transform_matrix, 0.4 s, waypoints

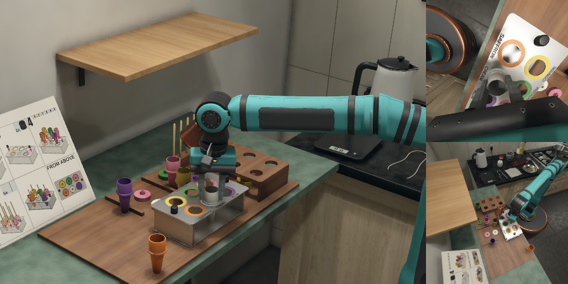R 459 351 994, 0 0 -100, 55 84 0, 36. Camera -778 1282 1885, 72 -54 -43, -58 -81 4
matrix: -0.837 0.546 0.002 0.459 0.546 0.837 0.003 0.351 0.000 0.004 -1.000 0.994; gripper: 0.036

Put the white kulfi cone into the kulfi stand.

matrix: -0.838 0.546 -0.002 0.458 0.546 0.838 0.004 0.351 0.004 0.002 -1.000 0.994; gripper: 0.047
